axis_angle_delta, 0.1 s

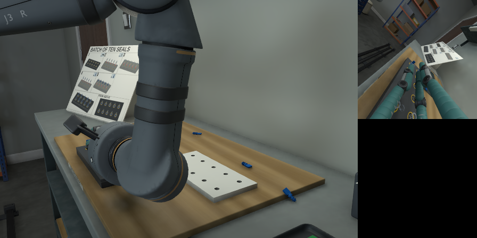R 372 48 80, 0 99 -12, -3 12 99, 18. Base. Camera 223 -592 278, 47 85 -25, 87 -49 -4

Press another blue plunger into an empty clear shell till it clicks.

position: 0.0 0.0 1.8; rotation: -0.21 0.97 -0.13 5.7; gripper: 4.4
